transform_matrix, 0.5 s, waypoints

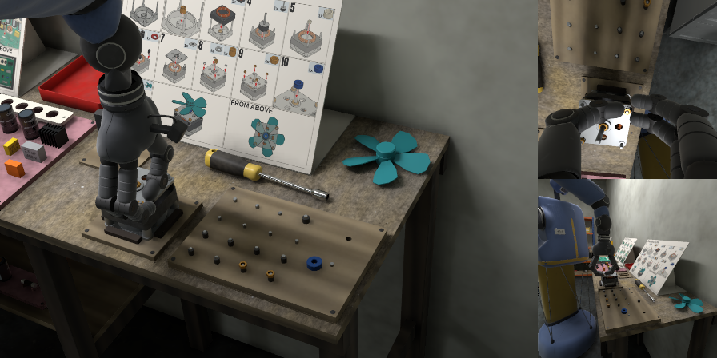R 629 -46 63, -1 -1 -100, -47 -88 1, 7, tips 0 -16 159, 15 14 160, -15 14 160. Camera 787 -917 766, 2 79 -62, 99 -9 -7
matrix: 0.884 -0.468 -0.009 0.629 -0.468 -0.884 -0.010 -0.046 -0.003 0.013 -1.000 0.063; gripper: 0.007; thumb: 0.000 -0.016 0.159; index: 0.015 0.014 0.160; middle: -0.015 0.014 0.160

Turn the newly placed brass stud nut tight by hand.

matrix: 0.930 -0.367 -0.003 0.630 -0.367 -0.930 -0.008 -0.045 0.000 0.008 -1.000 0.063; gripper: 0.000; thumb: 0.000 -0.008 0.155; index: 0.015 0.007 0.157; middle: -0.015 0.007 0.157
